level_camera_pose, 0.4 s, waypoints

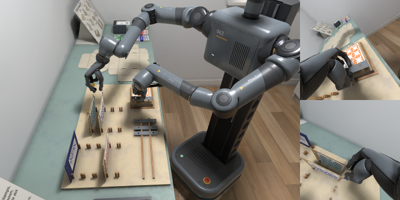R -236 658 847, 20 95 -25, -98 20 -4, 14, tips 17 32 124, 25 62 125, 6 62 124, -13 40 67. L -22 746 887, 0 100 2, 25 1 -97, 6, tips 17 -30 108, 25 -61 109, 6 -45 64, -14 -43 57. Base. Camera 814, 2 65 76, 100 -3 0
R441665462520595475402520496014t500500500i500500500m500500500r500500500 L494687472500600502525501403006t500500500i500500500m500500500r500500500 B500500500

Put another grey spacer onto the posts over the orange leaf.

R436667454503596472400501495015 L494686472499600500525500403000t501495498i500505498
